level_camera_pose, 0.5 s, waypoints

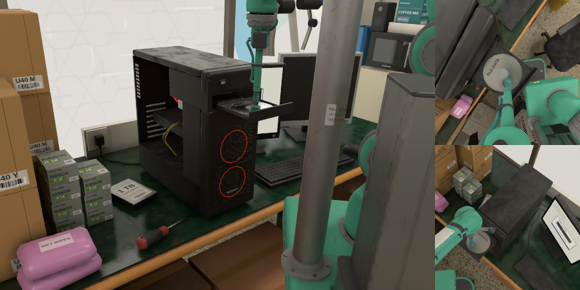R 102 287 899, 0 100 0, 99 0 -14, 40. Camera 646, 1 39 92, 100 -2 0
R526572475500600500599500486040

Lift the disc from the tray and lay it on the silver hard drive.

R526573475500600500599500486040
